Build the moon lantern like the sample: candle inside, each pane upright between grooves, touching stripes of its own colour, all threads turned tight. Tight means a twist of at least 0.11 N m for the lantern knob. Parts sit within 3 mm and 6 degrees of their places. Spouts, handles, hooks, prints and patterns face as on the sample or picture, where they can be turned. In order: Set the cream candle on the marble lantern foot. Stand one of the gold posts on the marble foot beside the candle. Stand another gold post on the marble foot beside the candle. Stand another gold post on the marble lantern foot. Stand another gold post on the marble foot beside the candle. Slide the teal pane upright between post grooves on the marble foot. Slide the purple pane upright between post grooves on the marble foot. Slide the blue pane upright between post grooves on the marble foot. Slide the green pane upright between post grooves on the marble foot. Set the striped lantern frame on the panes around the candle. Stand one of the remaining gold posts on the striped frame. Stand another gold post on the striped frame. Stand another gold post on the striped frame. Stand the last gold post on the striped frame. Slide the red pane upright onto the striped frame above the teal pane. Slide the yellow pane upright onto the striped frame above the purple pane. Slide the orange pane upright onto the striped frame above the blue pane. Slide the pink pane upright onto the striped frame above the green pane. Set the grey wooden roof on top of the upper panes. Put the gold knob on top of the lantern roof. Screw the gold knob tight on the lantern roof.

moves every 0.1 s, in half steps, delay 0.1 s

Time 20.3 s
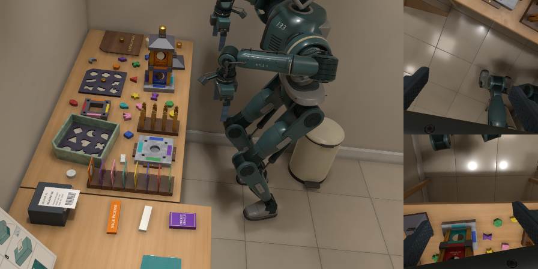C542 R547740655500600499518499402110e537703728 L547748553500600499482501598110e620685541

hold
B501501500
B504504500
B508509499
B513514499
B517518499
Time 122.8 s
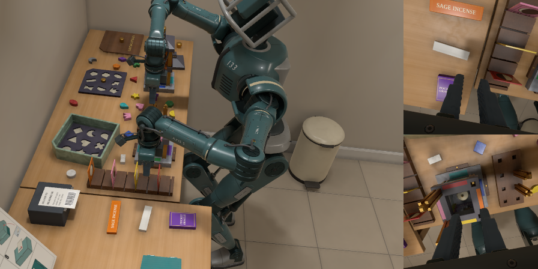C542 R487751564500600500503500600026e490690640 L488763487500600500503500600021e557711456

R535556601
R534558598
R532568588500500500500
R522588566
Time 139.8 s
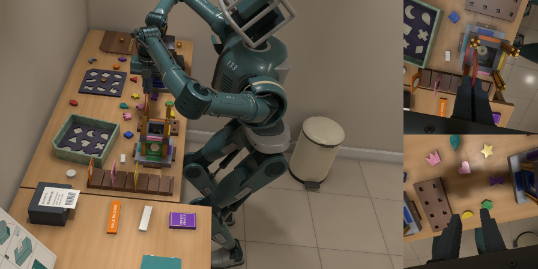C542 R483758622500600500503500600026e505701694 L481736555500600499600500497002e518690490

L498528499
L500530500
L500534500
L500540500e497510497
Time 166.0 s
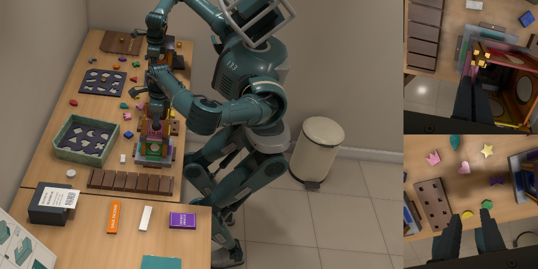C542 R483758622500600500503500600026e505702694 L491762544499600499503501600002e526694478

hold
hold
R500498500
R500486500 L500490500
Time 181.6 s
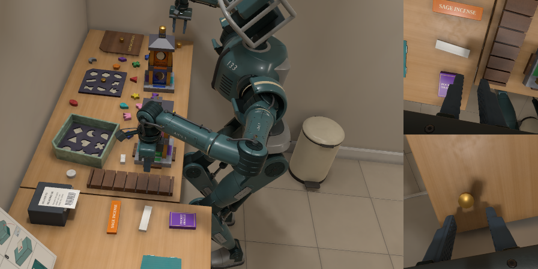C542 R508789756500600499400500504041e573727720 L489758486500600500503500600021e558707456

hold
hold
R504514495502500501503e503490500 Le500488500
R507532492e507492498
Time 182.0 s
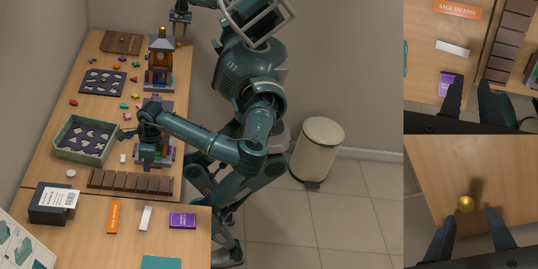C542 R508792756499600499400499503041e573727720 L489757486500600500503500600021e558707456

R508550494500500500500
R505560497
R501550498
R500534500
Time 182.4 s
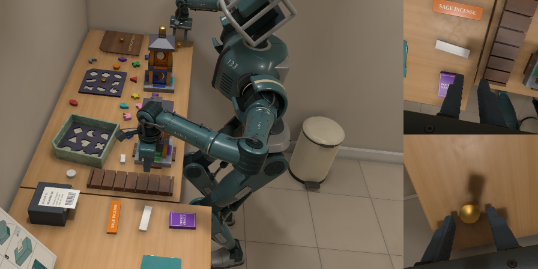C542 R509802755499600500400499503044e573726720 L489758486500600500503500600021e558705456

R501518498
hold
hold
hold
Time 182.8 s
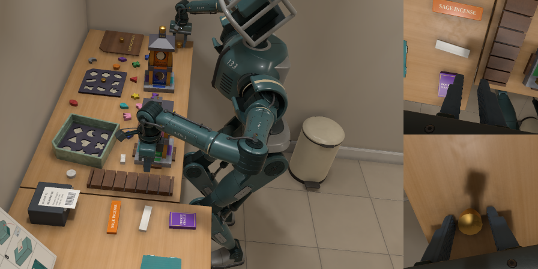C542 R509807755499600500400499503044e571726720 L489758486500600500503500600021e558705456

R500500500500500500460
R500500500500500500460
R500500500500500500460
hold
hold
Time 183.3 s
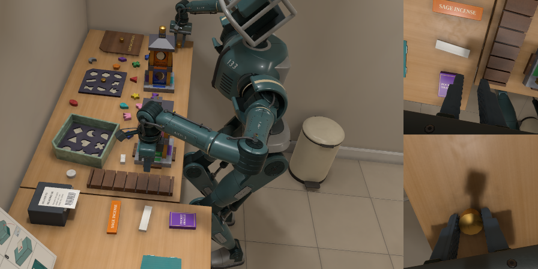C542 R509807755499600500400499503029e571726720 L489757486500600500503500600021e558705456

hold
R499492502
R499478502
R497456495e511502499
R490430487500496500500e518498497
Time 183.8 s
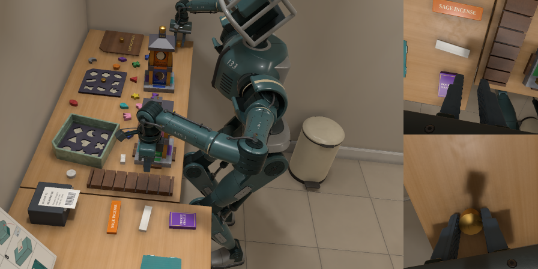C542 R509805755499600500400499503029e572726720 L489757486500600500503500600021e558705456

R475418468500492500500e508494499
R457422442500486500500e493494502
R442436424500482500500e482496503
R432454413500480500500e464494506
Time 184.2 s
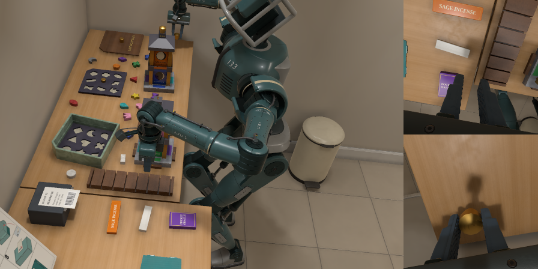C542 R504789748499600500400499497029e574725720 L489757486500600500503500600021e558705456

R429466408500478500500e449490507
R428470406500476500500e441492505
R426470405500476500500
R428470406500478500500
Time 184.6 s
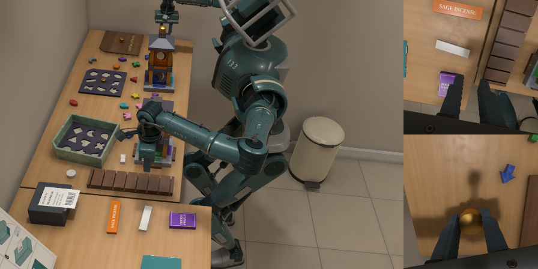C542 R489781728499600500402499481029e564724721 L489757486500600500503500600021e558705456

R428470406500478500500
R428468406500478500500
R430470406500478500500
R433470403497476500500
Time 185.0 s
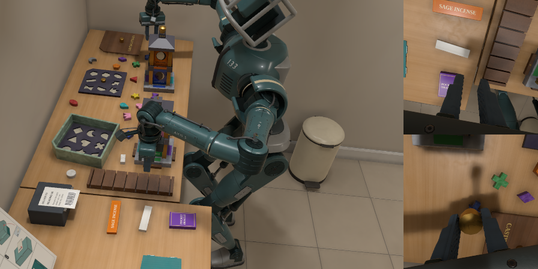C542 R473774708500600500406500465029e547720720 L489757486500600500503500600021e558705456

R438468400499476502500
R445466398500476500500
R452466396500476500500
R459466391500474500500e429474460
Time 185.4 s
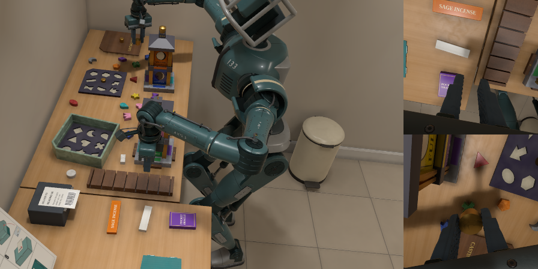C542 R459768686500600500414499449029e529716714 L489758486500600500503500600021e558705456

R467464388500474500500
R476462387500474500500
R487464383499474502500
R497466384499474502500
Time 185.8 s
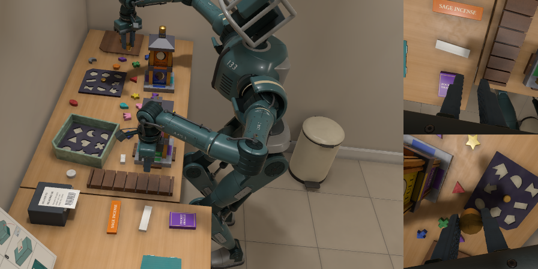C542 R452760662500600500426500433029e514711705 L489758486500600500503500600021e558706456

R507466385500474500500
R515466384500474500500e452472443
R522466385500474500500e457470442
R531466387500476500500e461472441
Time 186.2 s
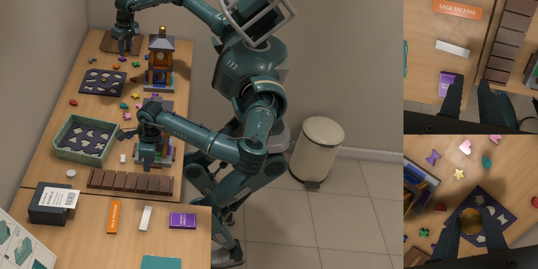C542 R453753637500600500440500420029e503706693 L489757486500600500503500600021e558705456

R540468389500476500500e464476438
R546468392500476500500e468476436
R550470393500478500500e472472431
R553470395500478500500
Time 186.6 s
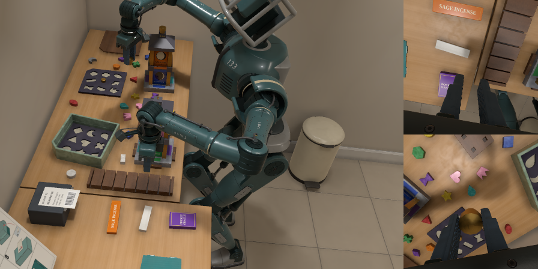C542 R461746612500600500456500410029e494700679 L489758486500600500503500600021e558705456

R555470397500478500500
R555470397497478500500
R554470394498478499500
R553470395500478500500
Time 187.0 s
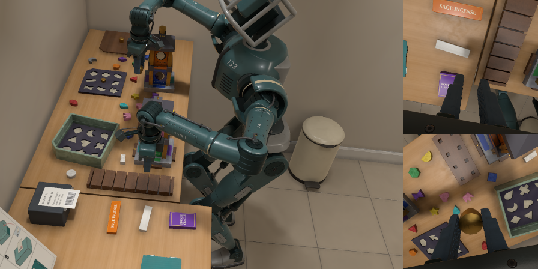C542 R473740589500600499471499404029e490695662 L489758486500600500503500600021e558705456

R556472395500478500500
R556470395499476502500e508472402
R551476404499478502500e513476408
R541484422498484499500e514486425
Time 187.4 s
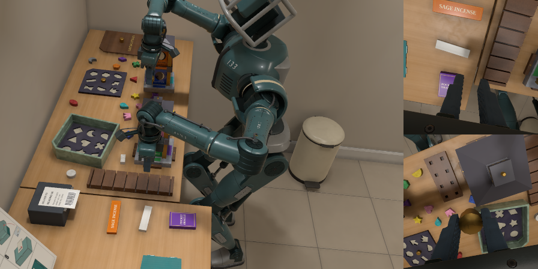C542 R485733566500600500488500401029e489690641 L489758486500600500503500600021e558705456

R527500447498490499500
R513518472500494500500
R503522490
R501514498
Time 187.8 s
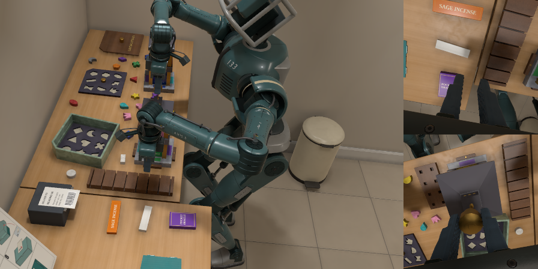C542 R491733554500600499497499400029e491688629 L489758486500600500503500600021e558705456

hold
hold
hold
R498506499
R498512499
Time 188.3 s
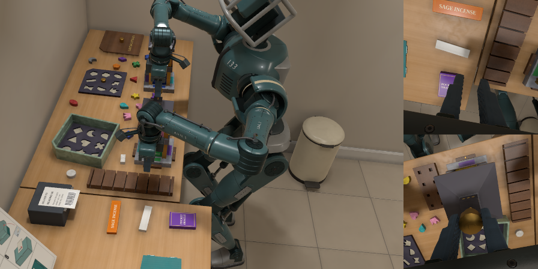C542 R491735554500600500497500400029e491689629 L489757486500600500503500600021e558705456

R500516500
R500514500498500499500
R500514500
R500514500
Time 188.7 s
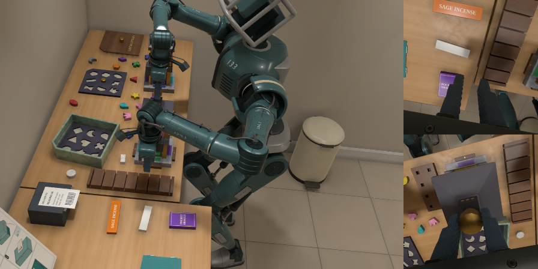C542 R491737554500600499497499400029e490691629 L489757486500600500503500600021e558705456

R500516500
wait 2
R500508500
R500498500
R500488500
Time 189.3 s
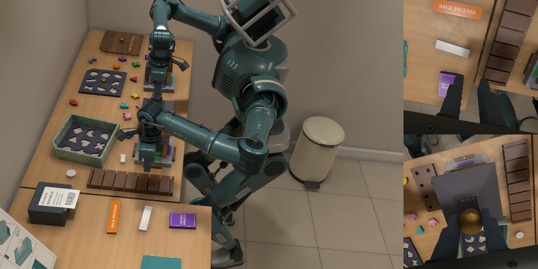C542 R491737554500600499497499400029e490691629 L489758486500600500503500600021e558705456

R502480501
R502484501
R500494500
hold
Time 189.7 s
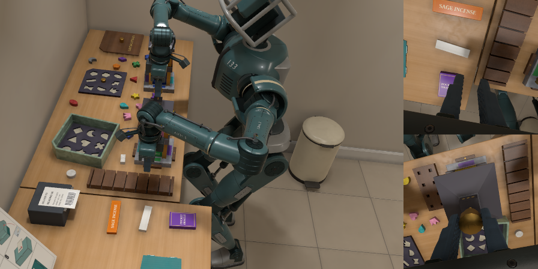C542 R491735554501600499497499400029e491690629 L489757486500600500503500600021e558705456

hold
R500506500
R500514500
R500516500
R500514500
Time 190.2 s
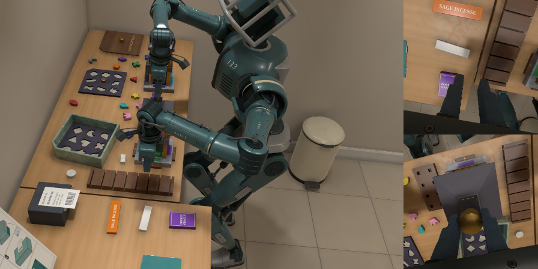C542 R491736554500600499497499400029e490690629 L489757486500600500503500600021e558705456

R500514500
R500516500
hold
hold
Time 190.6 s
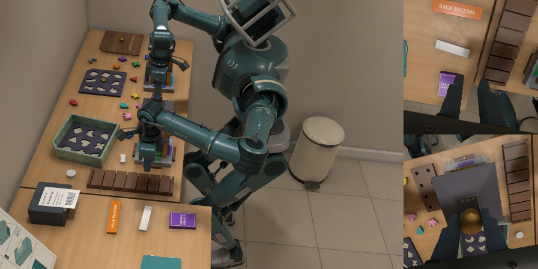C542 R491737554500600498497498400029e490691629 L489757487500600500503500600021e558705456

R500508500
R500498500
R500490500
R500482500
R502484501
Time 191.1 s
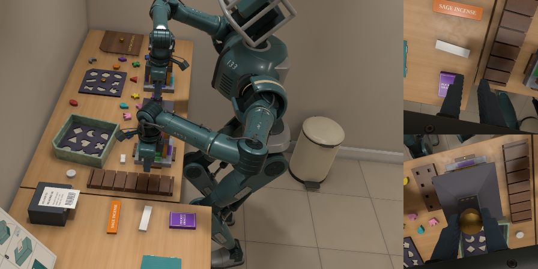C542 R491736554501600499497499400029e490691629 L489758486500600500503500600021e558706456

hold
hold
hold
R500506500
R500514500
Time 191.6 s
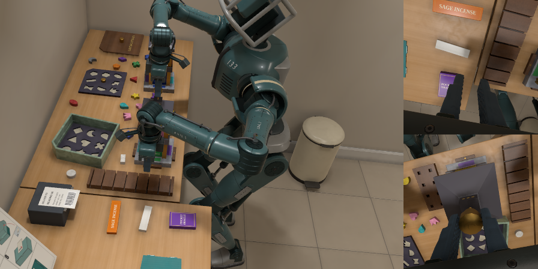C542 R491735554501600499497499400029e491690629 L489757486500600500503500600021e558705456

R500516500
R500514500
R500514500
R500514500
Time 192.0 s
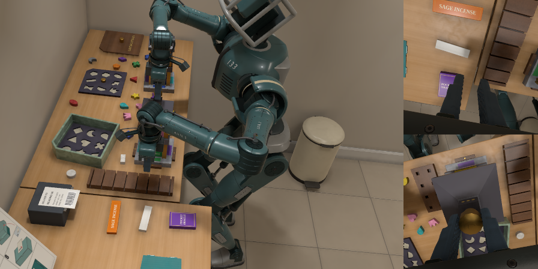C542 R491738554501600499497499400029e490691629 L489757486500600500503500600021e558705456

R498508499502500501500
hold
hold
hold
R497508500502542501500
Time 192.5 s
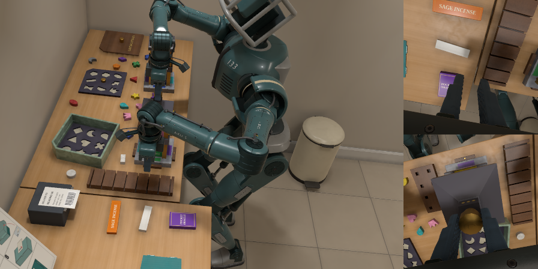C542 R491739554501600499497499400029e490692629 L489757487500600500503500600021e558705456

R497508500503586500500
R499508502503604500500e510476501
R500508500503606500500
R499508502501608498500
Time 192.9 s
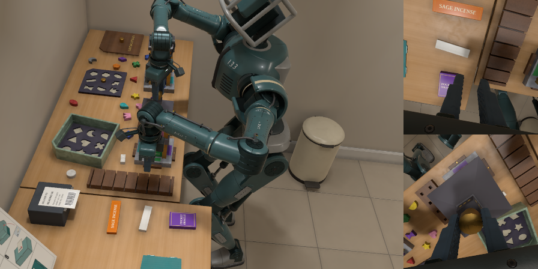C542 R491739554500600499450499413029e491689629 L489757486500600500503500600021e558705456

R499508502501608498500
R500508500503608500500
R500508500503608500500
R499508502501606498500e515474497
